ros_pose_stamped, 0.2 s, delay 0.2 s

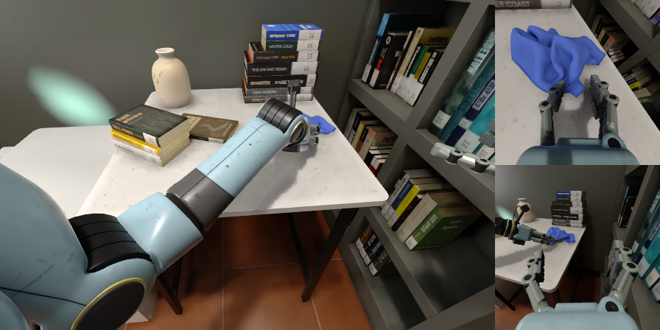R 613 -26 892, 50 86 -7, 87 -49 5, 104. L 612 255 777, 81 13 -58, 29 -94 19, 43. Head 40 41. Camera 139 54 1101, 58 49 -66, 64 -77 0
right_pose: {position: {x: 0.6130, y: -0.0262, z: 0.8919}, orientation: {x: -0.624, y: -0.381, z: -0.598, w: 0.328}}
right_gripper: {position: 0.1040}
left_pose: {position: {x: 0.6121, y: 0.2555, z: 0.7771}, orientation: {x: 0.871, y: 0.174, z: 0.459, w: 0.018}}
left_gripper: {position: 0.0431}
head: {pan: 0.698, tilt: 0.715}

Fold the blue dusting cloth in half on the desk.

right_pose: {position: {x: 0.6128, y: -0.0262, z: 0.8918}, orientation: {x: -0.624, y: -0.381, z: -0.598, w: 0.328}}
left_pose: {position: {x: 0.6121, y: 0.2562, z: 0.7667}, orientation: {x: 0.871, y: 0.174, z: 0.459, w: 0.018}}
